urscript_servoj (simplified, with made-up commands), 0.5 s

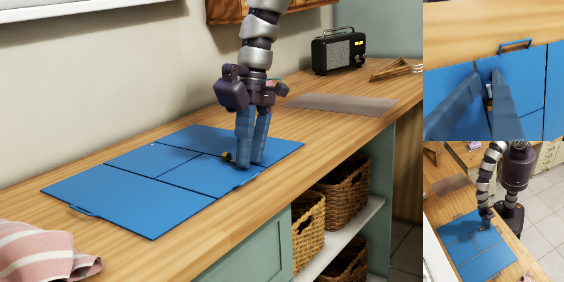R joints 21 22 0 20 33 11 -5, 624 -130 16, 21 23 -95, 67 68 31, 26. Torso joints 314. Camera 731 822 418, -4 -94 -34, -99 7 -10
servoj([0.3699, 0.3852, 0.0075, 0.3486, 0.5674, 0.1834, -0.0885])
rq_move(197)
set_torso([0.314])

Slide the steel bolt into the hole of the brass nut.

servoj([0.3677, 0.3906, 0.0147, 0.3475, 0.5667, 0.1816, -0.1104])
rq_move(208)
